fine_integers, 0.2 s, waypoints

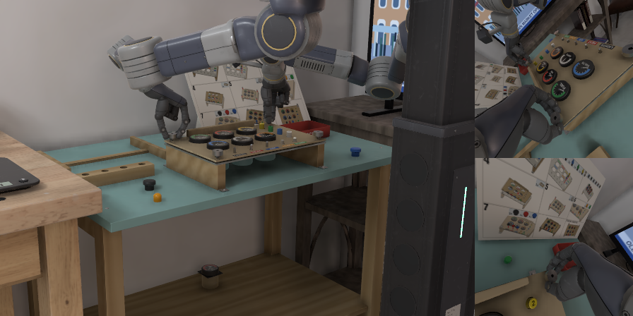R 578 -157 93, 0 0 -100, 72 -70 0, 17, tips 14 30 125, 25 61 126, 6 63 125, -10 41 60, -21 40 54. L 577 162 93, 1 1 -100, 16 99 1, 17, tips 16 -30 124, 24 -61 125, 6 -62 125, -10 -43 56, -22 -41 51. Base. Camera -844 1020 500, 77 -58 -27, -60 -80 1
57824,-15708,9322,-28893,-12229,-25,1711,1390,3001,12456,2458,6110,12605,613,6316,12493,-956,4050,5973,-2086,3990,5412,57694,16241,9256,2444,31241,116,1697,1587,-2979,12409,2411,-6119,12521,647,-6233,12495,-988,-4297,5587,-2162,-4147,5075,0,0,0

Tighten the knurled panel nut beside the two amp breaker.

57818,-15791,9356,-30757,-6260,-14,204,1732,5046,11843,2217,4996,12213,578,5492,12180,-962,4106,5793,-2070,3981,5307,57698,16317,9266,5015,30894,140,230,1477,-4763,11815,2271,-5369,12293,599,-5332,12112,-1001,-4324,5573,-2122,-4148,5070,-1,-1,-3
